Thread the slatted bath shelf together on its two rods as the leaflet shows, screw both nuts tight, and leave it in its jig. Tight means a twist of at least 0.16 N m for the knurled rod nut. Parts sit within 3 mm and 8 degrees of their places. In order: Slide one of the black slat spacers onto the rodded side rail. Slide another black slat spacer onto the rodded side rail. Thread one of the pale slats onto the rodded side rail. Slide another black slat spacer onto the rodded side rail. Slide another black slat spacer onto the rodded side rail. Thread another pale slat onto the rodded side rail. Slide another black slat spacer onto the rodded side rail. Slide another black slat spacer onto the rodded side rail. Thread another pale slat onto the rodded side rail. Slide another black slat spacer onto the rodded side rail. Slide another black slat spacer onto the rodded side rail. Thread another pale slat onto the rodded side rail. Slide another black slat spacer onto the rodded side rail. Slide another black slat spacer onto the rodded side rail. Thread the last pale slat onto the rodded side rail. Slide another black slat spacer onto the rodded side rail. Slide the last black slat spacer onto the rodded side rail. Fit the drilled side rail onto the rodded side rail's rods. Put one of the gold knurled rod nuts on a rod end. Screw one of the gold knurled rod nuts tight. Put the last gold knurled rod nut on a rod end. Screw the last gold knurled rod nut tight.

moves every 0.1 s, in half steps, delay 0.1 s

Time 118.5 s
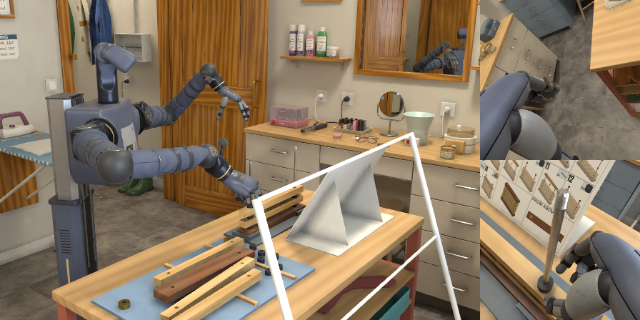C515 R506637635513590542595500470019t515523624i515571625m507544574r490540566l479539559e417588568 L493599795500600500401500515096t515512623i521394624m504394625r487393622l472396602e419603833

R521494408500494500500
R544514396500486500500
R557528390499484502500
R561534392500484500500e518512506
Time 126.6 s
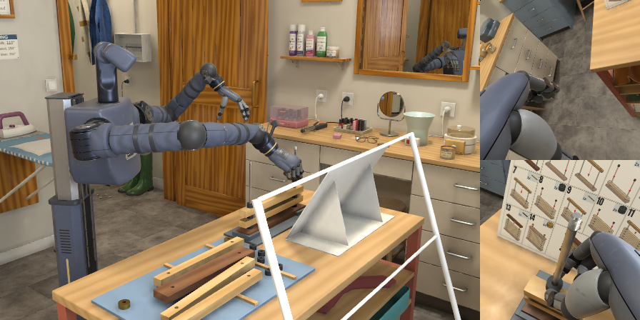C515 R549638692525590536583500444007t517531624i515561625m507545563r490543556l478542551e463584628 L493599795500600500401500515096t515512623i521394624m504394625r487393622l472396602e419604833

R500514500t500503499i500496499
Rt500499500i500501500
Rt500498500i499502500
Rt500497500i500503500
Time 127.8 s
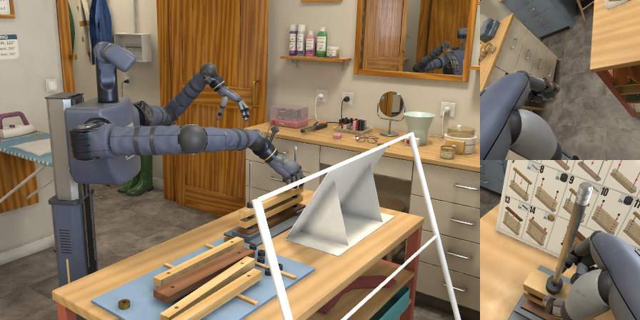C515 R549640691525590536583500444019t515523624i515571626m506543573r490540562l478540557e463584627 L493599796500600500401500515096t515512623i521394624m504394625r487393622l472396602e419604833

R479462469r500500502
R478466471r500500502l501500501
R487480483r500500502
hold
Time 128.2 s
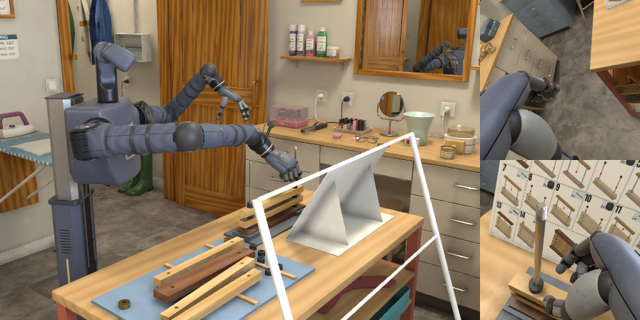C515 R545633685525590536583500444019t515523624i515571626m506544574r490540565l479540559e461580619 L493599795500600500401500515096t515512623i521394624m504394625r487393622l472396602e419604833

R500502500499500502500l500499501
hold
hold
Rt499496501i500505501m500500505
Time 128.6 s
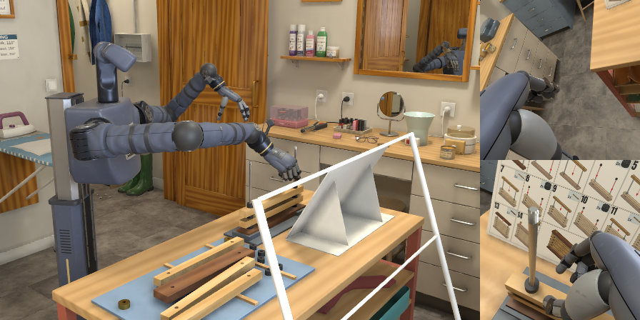C515 R545633685524590536583500444019t515523624i515571626m506544574r490540566l479539560e461580619 L493599796500600500401500515096t515512623i521394624m504394625r487393622l472396602e419604833

Rt499486502i500516502m499505523
Rt500475501i504524501m498528544
Rt501473499i506526498m498552544
Rt501478497i506519497m501556527
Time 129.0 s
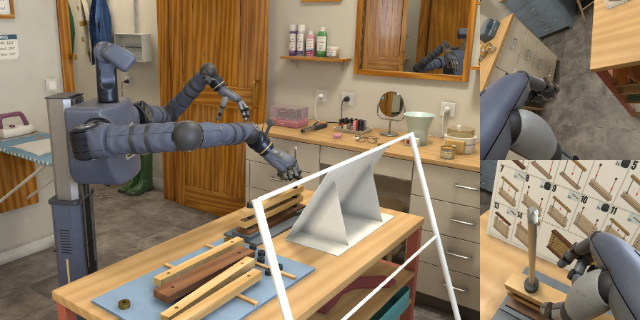C515 R545633685524590536583500444054t515505626i517591628m504556609r490540566l479539560e461580620 L493599795500600500401500515096t515512623i521394624m504394625r487393622l472396602e419604833

Ri505511497m502533507
Rm502517500
hold
hold
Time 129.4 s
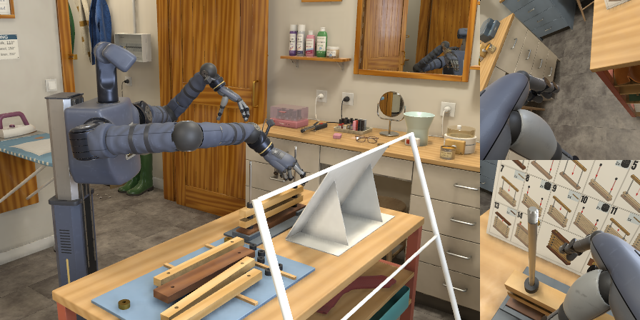C515 R544633685524590536583500444096t516488623i523602625m506603625r490540566l479539560e461580620 L493599795500600500401500515096t515512623i521394624m504394625r487393622l472396602e419604833

R494484494t499511501i501495500m500490500
R487466486t499516501i501490500m500488500e491474483
R482444476t500515501m500488500e484460472
R476428470t500511500i500496498m500488500
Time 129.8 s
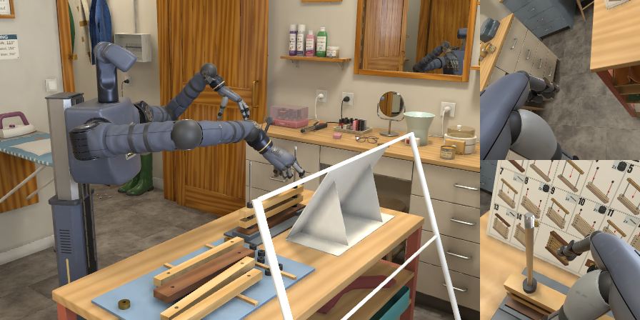C515 R543628683525590536582500443079t515501624i524593627m506596625r490540566l479539560e459575616 L493599795500600500401500515096t515512623i521394624m504394625r487393622l472396602e419604833

R470412464t500512500i500494499m500488500
R464402458t500513500i500490500m500488500
R458398450t500512500i500488500m500488500e460448449
R451404441t500510500i500489500m500488500e453450445
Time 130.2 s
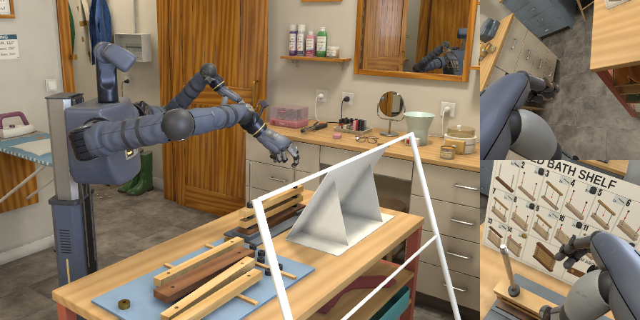C515 R536609675525590536582500443053t515515625i524584626m506581625r490540566l479539560e452566606 L493599795500600500401500515096t515512623i521394624m504394625r487393622l472396602e419604833

R440428428493502505500t500502500i500489500m500495500e450460443
R428458417488502509500t500502500i500495500m500496500e446472438
R422482411486502513500t500499500i500499500m500499500e442482436
R420496407484502512500t500505499i500499499m500496499r500500499l500500499e437492433
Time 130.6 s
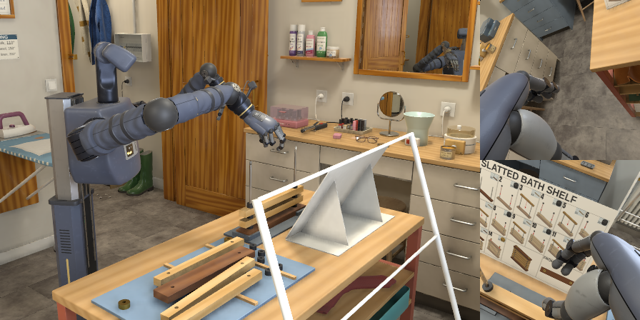C515 R523596659522593531582500442038t515520625i524573626m506573625r490540566l479539560e440559593 L493599795500600500401500515096t515512623i521394624m504394625r487393622l472396602e419604833

R419502404483504513500t500502500i500497500m500499500r499500500l500501500e435498437
R419504404483504513500t500505499m500498499r500500499e433502440
R425518406485504514500t500499500m500501500r500500501e434510443
R430536406485502514500t500499500e434520446
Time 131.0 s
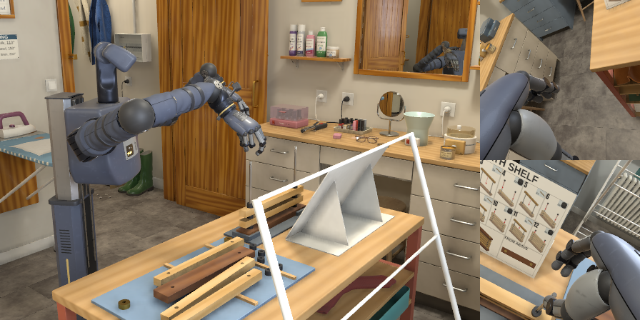C515 R505596639515597519580499440032t515524624i524571626m506570625r490540565l478539559e426560579 L493599795500600500401500515096t515512623i521394624m504394625r487393622l472396602e419603833

R439556409483502513500l500499500
R446570413483504513500
R450576415485504514500
R452576416486504513500
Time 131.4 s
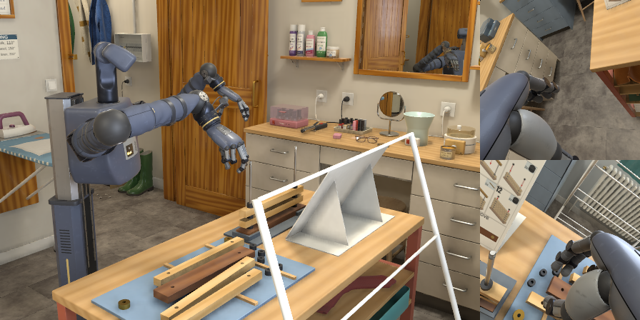C515 R491611617505600507579500438034t515522624i524571626m506571625r490540566l478539560e414568570 L493599795500600500401500515096t515512623i521394624m504394625r487393622l472396602e419604833

R452576416484504512500
R451576418484504512500e442534473
R451576418486502513500
R452576419486502513500
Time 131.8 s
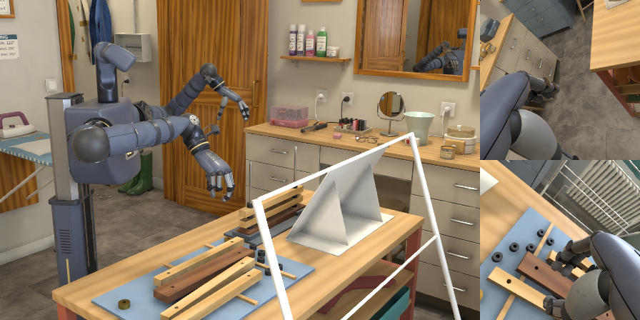C515 R482625601498600497577500437034t515522624i524571626m506571625r490540566l478539560e401576563 L493599795500600500401500515096t515512623i521394624m504394625r487393622l472396602e419604833

R457582426486504513500
R465586440487504511500
R478582462
R489572480
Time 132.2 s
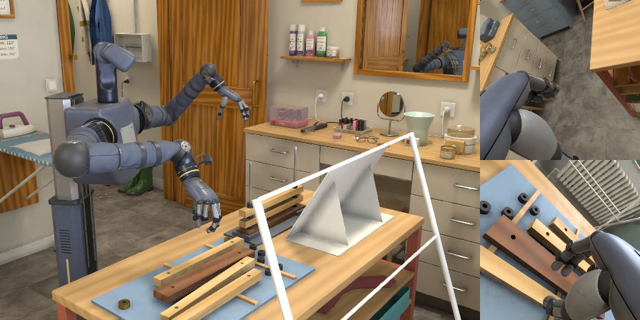C515 R473643587489599488576500435034t515522624i524571626m506571625r490540566l478539560e394584561 L493599795500600500401500515096t515512623i521394624m504394625r487393622l472396602e419604833

R495554493
R498538499
R500520500
hold
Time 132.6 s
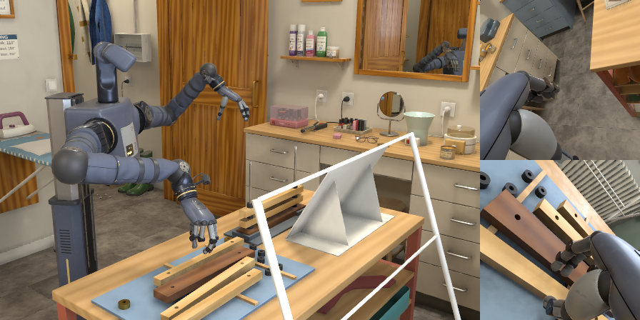C515 R472653585489599488576500435034t515522624i524571626m506571625r490540566l478539560e394586561 L493599795500600500401500515096t515512623i521394624m504394625r487393622l472396602e419604833

hold
hold
hold
R501516498
R502530497500498500500e506498501
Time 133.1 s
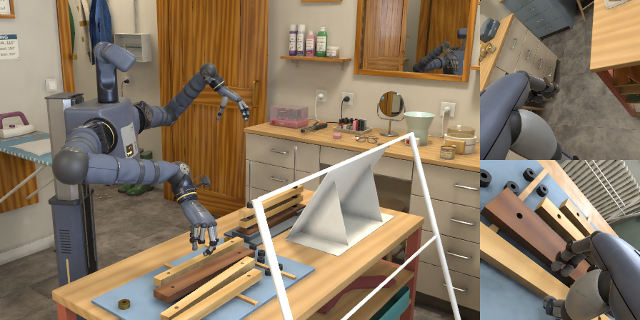C515 R472654585489599488576500435034t515522624i524571626m506571625r490540566l478539560e394586561 L493599795500600500401500515096t515512623i521394624m504394625r487393622l472396602e419603833

R502528497
R501516498
hold
R499502502
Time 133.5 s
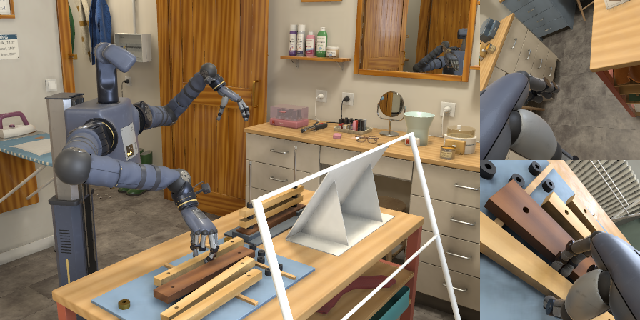C515 R472659584490599488577500436033t515522624i524571626m506571625r490540566l478539560e395586561 L493599795500600500401500515096t515512623i521394624m504394625r487393622l472396602e419603833

R496502502
R495502504m500500501
R495500504
R494500506
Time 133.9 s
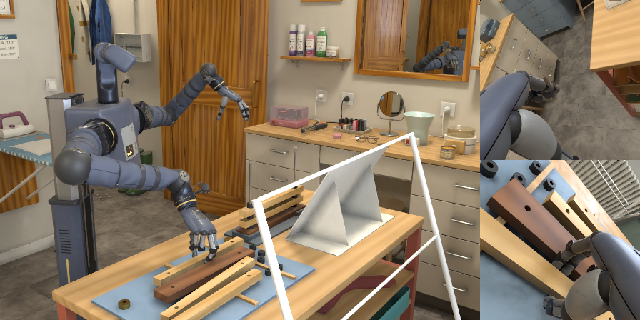C515 R472659585490599488577500436034t515522624i524571626m506572626r490540566l478539560e395586561 L493599795500600500401500515096t515512623i521394624m504394625r487393622l472396602e419603833

hold
R497500501
R498498499
R501498498
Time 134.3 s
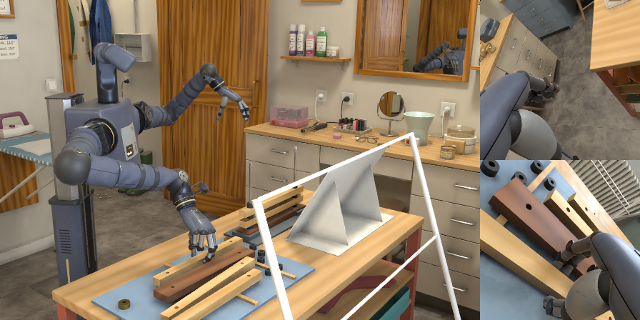C515 R471659585489599488577500436034t515522624i524571626m506572626r490540566l478539560e395586561 L493599795500600500401500515096t515512623i521394624m504394625r487393622l472396602e419603833

hold
hold
hold
R503484499
R503472499500498500500
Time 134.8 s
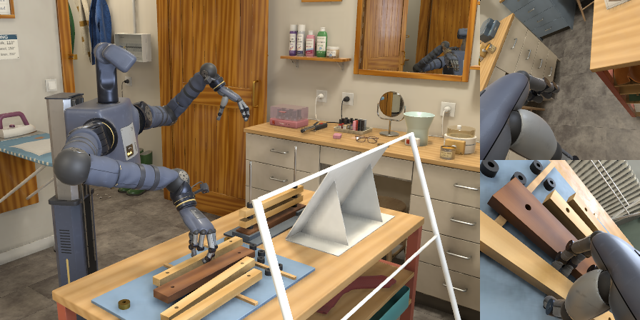C515 R471658585489599488577500436034t515522624i524571626m506571626r490540566l478539560e395586561 L493599795500600500401500515096t515512623i521394624m504394625r487393622l472396602e419603833

R503488499
R500512500
R500522500
R501518498
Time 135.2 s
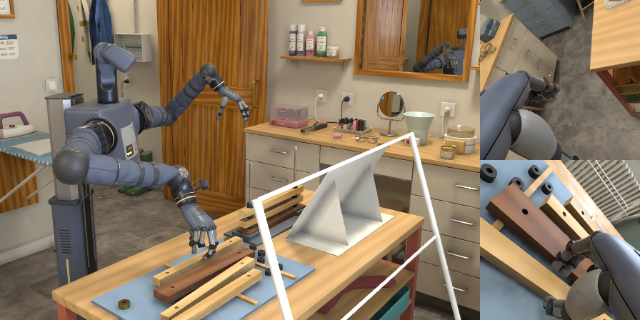C515 R472657585489599488577500436034t515522624i524571626m506571626r490540566l478539560e395586561 L493599795500600500401500515096t515512623i521394624m504394625r487393622l472396602e419603833

R501510498
R500504500
hold
Rt500504500i500495499m500495499
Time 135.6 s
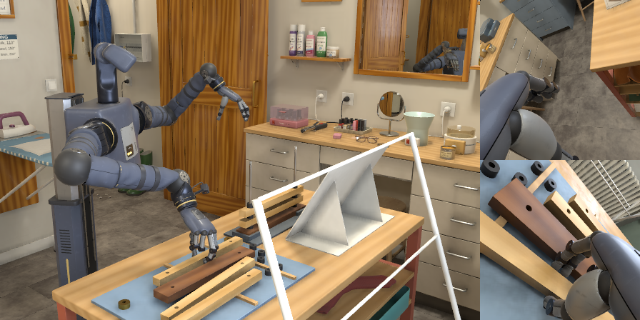C515 R472659585490599487577500436034t515522624i524571626m506571626r490540566l478539560e395587561 L493599795500600500401500515096t515512623i521394624m504394625r487393622l472396602e419603833

Ri500494500m500494500
Rt500504500
Rt500504500i500501500m500495500
Rt500504499i499498499m500498499r500500499
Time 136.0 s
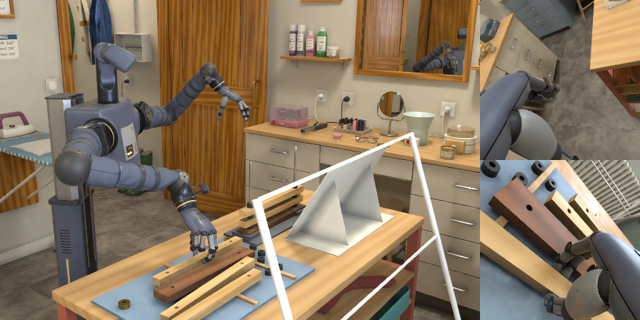C515 R472659585490599488577500436026t515526624i524567626m506566626r490540566l478539560e395587561 L493599795500600500401500515096t515512623i521394624m504394625r487393622l472396602e419603833

Rt501515496i499492498m500493497r500500497l501501498
Rt502524491i498487496m500488494
Rt503526491i498486496m500486494r500500497l501501497
R500496500t503526491i498486496r500500497
R500486500r500500497l501500498
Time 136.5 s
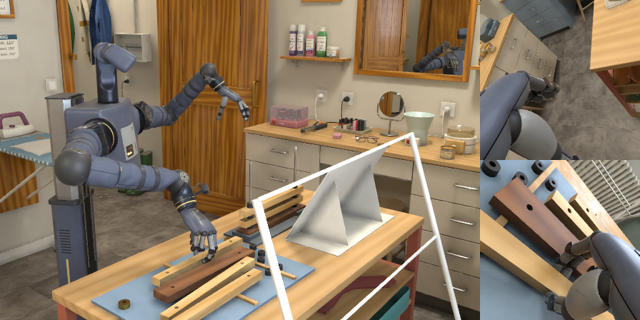C515 R472659585490599488577500436022t515528624i523565625m507565625r490540563l479540557e395587561 L493599795500600500401500515096t515512623i521394624m504394625r487393622l472396602e419603833

R500470500r500500497l500500498
R502450501r500500497l500500498
R501434503
R506414506r500501497l500501498
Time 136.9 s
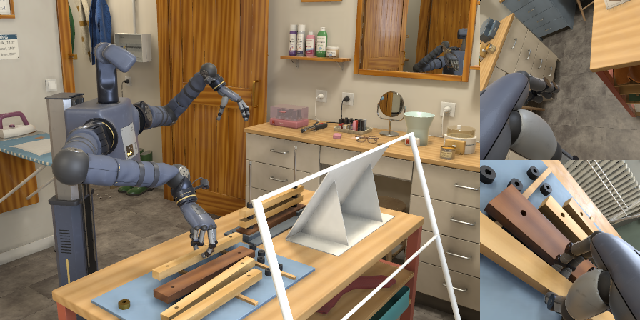C515 R472652585490599488577500436022t515528624i523565625m507565625r490540560l479540554e393585561 L493599795500600500401500515096t515512623i521394624m504394625r487393622l472396602e419603833

R510402511e505472503
R516396516e518466506
R519394518i499487496r500501499l500501498e525464508
R521394519e527462509
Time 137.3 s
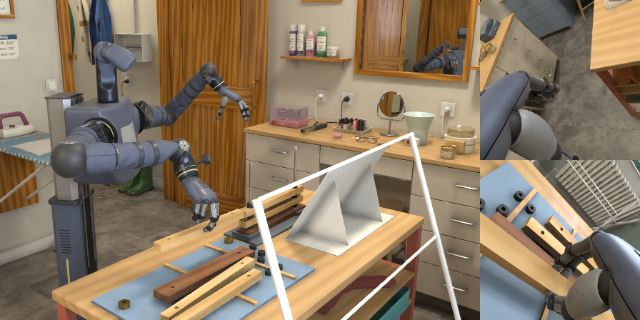C515 R475631588490599488577500436022t515528624i523565625m507565625r490541557l478541553e395579562 L493599795500600500401500515096t515512623i521394624m504394625r487393622l472396602e419604833

R522392522e531454514
R524394526r499501499e537448519
R530398532
R540412546
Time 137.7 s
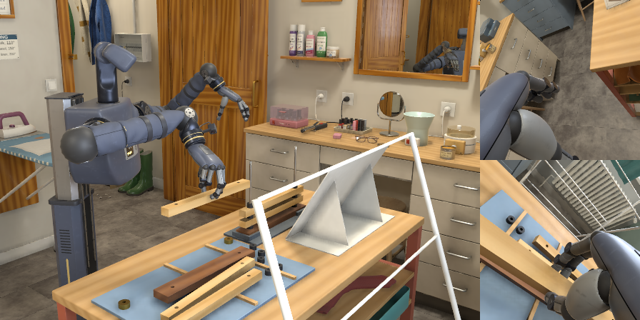C515 R480606593490599488577500436022t515528624i524565625m507565625r490542556l478542551e403569565 L493599795500600500401500515096t515512623i521394624m504394625r487393622l472396602e419603833

R549430563
R559456578
R564480586
R564494588e580466561
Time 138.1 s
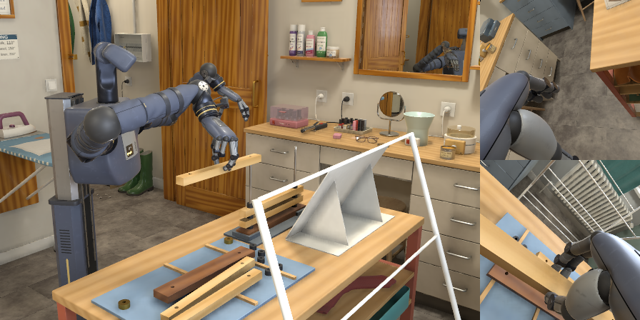C515 R490596607489599488577500436022t515528624i524565625m507565625r490542556l478542551e420559576 L493599795500600500401500515096t515512623i521394624m504394625r487393622l472396602e419603833

R564500588e576468568
R563502590
R563502590
R563502590
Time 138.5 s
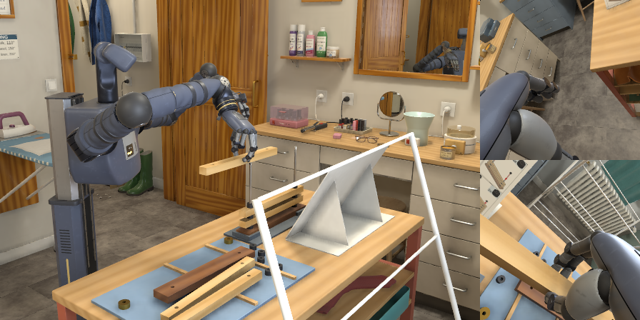C515 R504596626489599487577500436022t515528624i524565625m507565625r490542556l478542551e436554591 L493599795500600500401500515096t515512623i521394624m504394625r487393622l472396602e419604833

R563502590
R563502590e558494592
R562500589e551496595
R560500588e548504597
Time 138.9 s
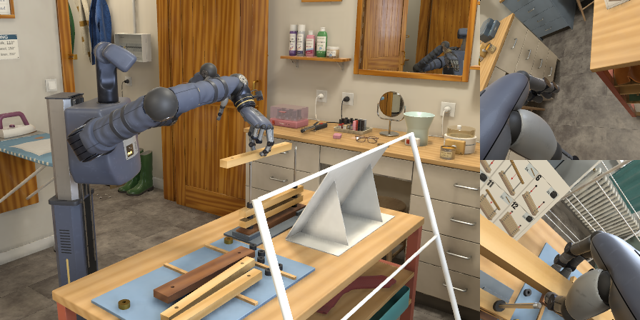C515 R518597645489599487577501436022t515528624i524565625m507565625r490542556l478542551e449553611 L493599795500600500401500515096t515512623i521394624m504394625r487393622l472396602e419603833

R557500584e540510598
R551502571e530514587
R541500556e523512576
R530500540e513510556
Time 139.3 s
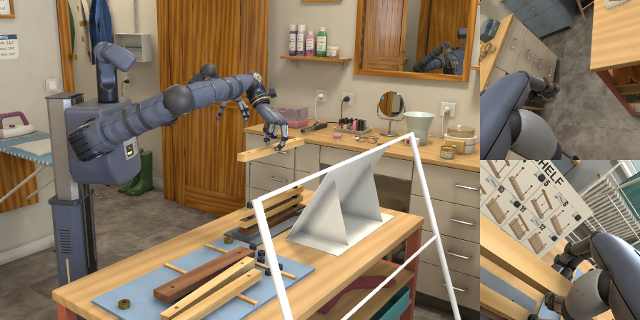C515 R529597662489599488577501436022t515528624i524565625m507565625r490542556l478542551e456556630 L493600796500600500401500515096t515512623i521394624m504394625r487393622l472396602e419604833

R519500527t504527490r500501499
R511498513
hold
hold
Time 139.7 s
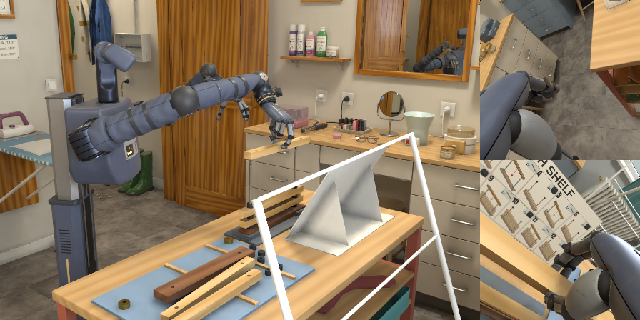C515 R533597667489599487577500436022t516528624i524565625m507565625r490543556l478542551e458557636 L493599795500600500401500515096t515512623i521394624m504394625r487393622l472396602e419604833

R498500499
R496500500501500498500
R483502502504498498500
R473504503504498498500
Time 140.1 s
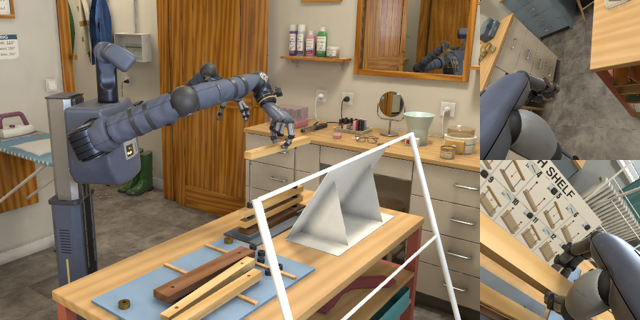C515 R533597667490599488577500436022t516528624i524565625m507565625r490543556l478542551e457557634 L493599795500600500401500515096t515512623i521394624m504394625r487393622l472396602e419604833

R477506500504500498500
R487506499503500499500
R495506501
R499506502
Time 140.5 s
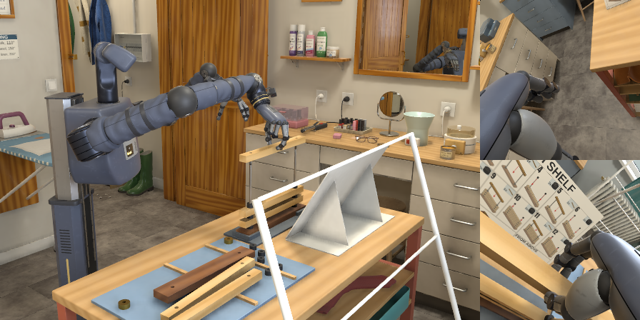C515 R529599667492599490578500437022t516528624i524565625m507565625r490543556l478542551e457557630 L493599795500600500401500515096t515512623i521394624m504394625r487393622l472396602e419604833

R500506500
R499506497
R499506497
R500506500
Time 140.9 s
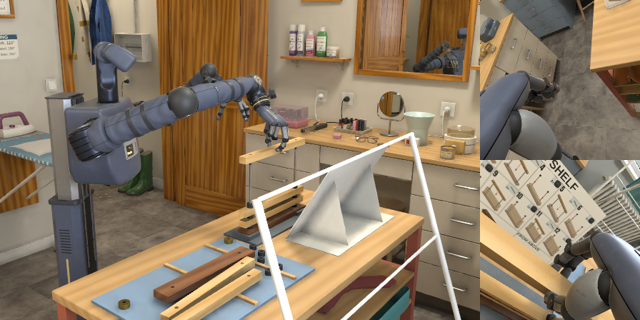C515 R529600667491599490578501437022t516528624i524565625m507565625r490543556l478542551e457557630 L493599795500600500401500515096t515512623i521394624m504394625r487393622l472396602e419604833

R499506502
hold
hold
R498498499
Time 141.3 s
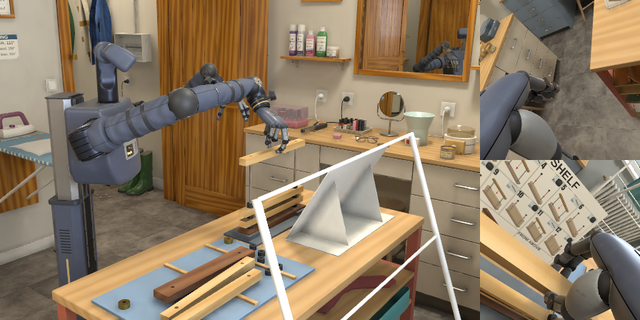C515 R529601667491599490578501437022t516528624i524565625m507565625r490543556l478542551e457558630 L493599795500600500401500515096t515512623i521394624m504394625r487393622l472396602e419604833

hold
hold
hold
R498496499
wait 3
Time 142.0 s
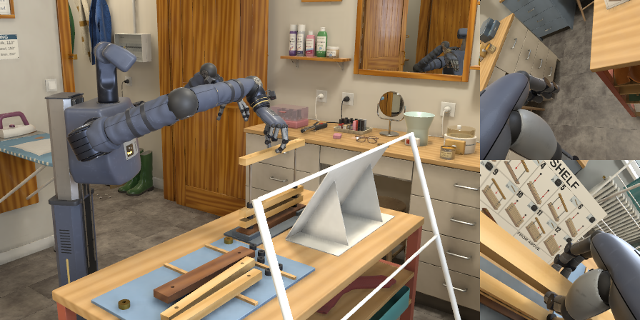C515 R529601667491599490578501437022t516528624i524565625m507565625r490543556l478542551e457558629 L493599795500600500401500515096t515512623i521394624m504394625r487393622l472396602e419604833

R500502500
R500506500
R500508500
R500506500
R500506500
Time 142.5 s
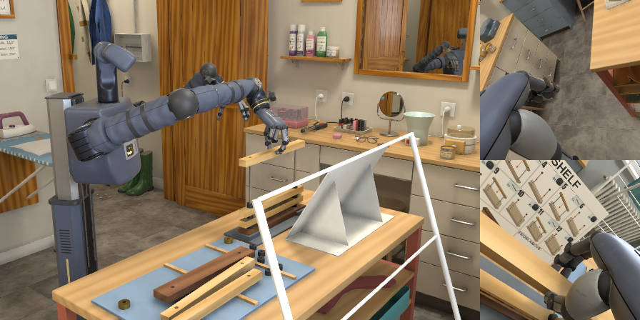C515 R529602667491599490578501437022t516528624i524565625m507565625r490543556l478542551e457558629 L493599795500600500401500515096t515512623i521394624m504394625r487393622l472396602e419604833

R498506499
R498506499
R498506499
hold
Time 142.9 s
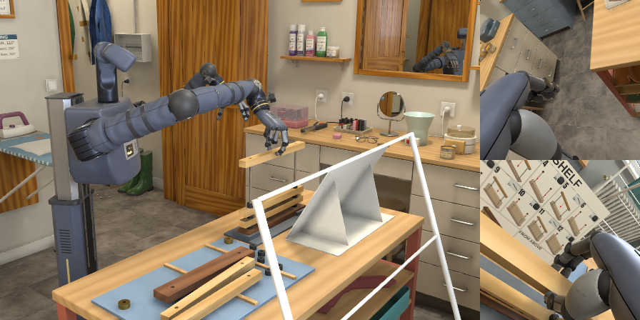C515 R528603667492599490578500437022t516528624i524565625m507565625r490543556l478542551e457559629 L493599795500600500401500515096t515512623i521394624m504394625r487393622l472396602e419604833

R500506500
Rt502526490m498487495
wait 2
R498502499
R498498499
R499494497503500499500
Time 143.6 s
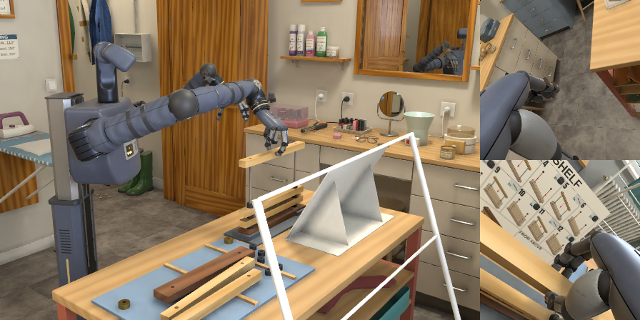C515 R529603668491599490578500437022t515528624i524565625m505565625r490543556l478542551e457559629 L493599795500600500401500515096t515512623i521394624m504394625r487393622l472396602e419604833

R498490499
hold
hold
hold
